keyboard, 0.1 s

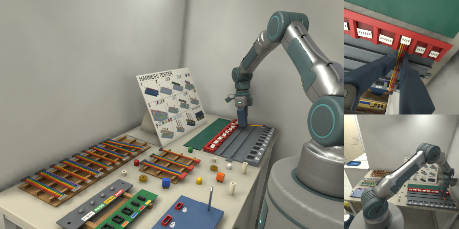R 392 438 1257, 18 98 -9, 48 -1 88, 13. Base. Camera 466, 3 31 95, 100 -8 0

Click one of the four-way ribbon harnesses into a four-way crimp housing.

> a1 w1 x5 B 0 0 -0.1
